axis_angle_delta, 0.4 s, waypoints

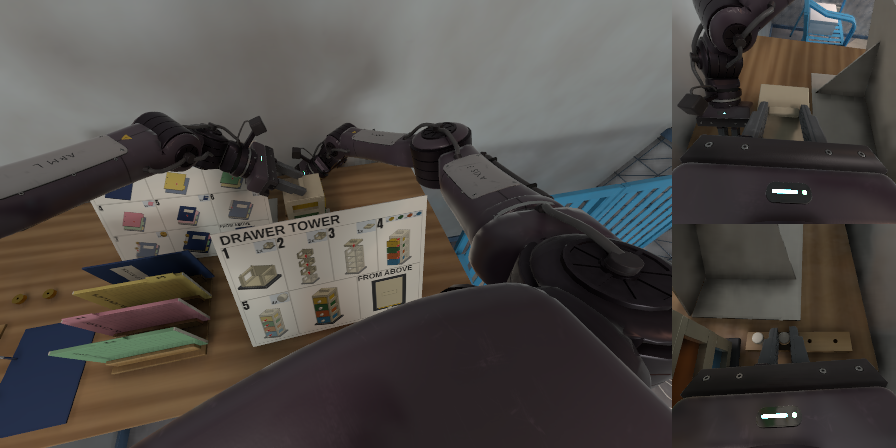R 655 -145 30, 16 73 -67, 98 -22 0, 14. L 529 -152 209, -20 -74 -64, -97 26 0, 43. Base. Camera 119 -35 649, 49 -26 -83, -47 -88 0

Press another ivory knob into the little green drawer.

right position: 0.0 0.0 1.1; rotation: -0.41 -0.72 -0.55 0.1; gripper: 0.0
left position: 0.0 0.0 -0.5; rotation: 0.99 -0.09 0.12 0.4; gripper: 3.3
base: 0.0 0.0 0.0
